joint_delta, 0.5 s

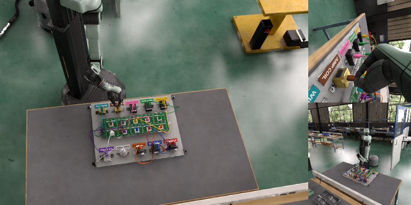R joints 64 5 133 46 -96 -87, 417 -333 882, 43 -51 -74, 83 55 9, 0, tips 18 46 148, 22 67 151, 8 52 85, -13 49 76. Torso joints 514. Base. Camera 901 -1221 2754, -13 47 -87, 92 39 8

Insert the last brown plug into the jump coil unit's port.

R500508499495489507516t501485501i498514500m500500504r500500503 B500500500
